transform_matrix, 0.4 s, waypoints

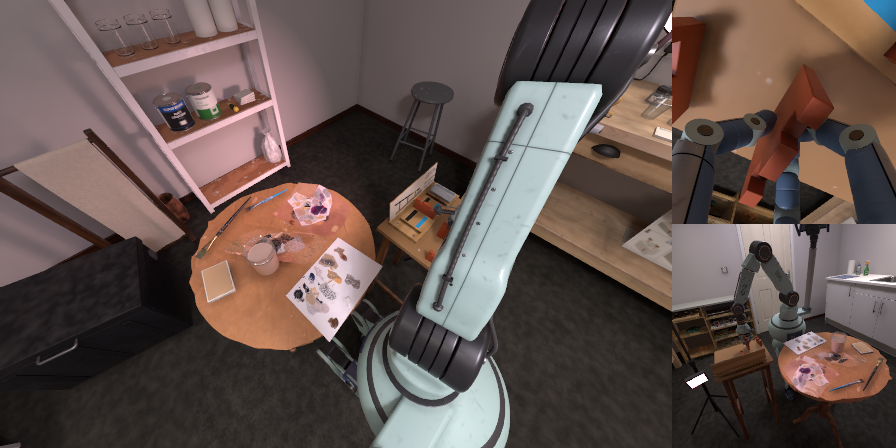R 33 -395 35, -1 -2 -100, 6 -100 2, 6, tips 0 -14 145, 6 8 142, -5 8 142. Base. Head -45 55. Camera 30 158 665, 41 -40 -82, -71 -71 0
matrix: 0.998 0.057 -0.007 0.033 0.057 -0.998 -0.023 -0.395 -0.009 0.023 -1.000 0.035; gripper: 0.006; thumb: 0.000 -0.014 0.145; index: 0.006 0.008 0.142; middle: -0.005 0.008 0.142
base: 0.000 0.000 0.000
head: -0.785 0.961

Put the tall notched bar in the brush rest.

matrix: 1.000 0.015 -0.026 0.134 0.010 -0.986 -0.169 -0.361 -0.028 0.169 -0.985 0.060; gripper: 0.008; thumb: 0.000 0.008 0.133; index: -0.012 -0.007 0.127; middle: 0.012 -0.007 0.127
head: -0.783 0.961
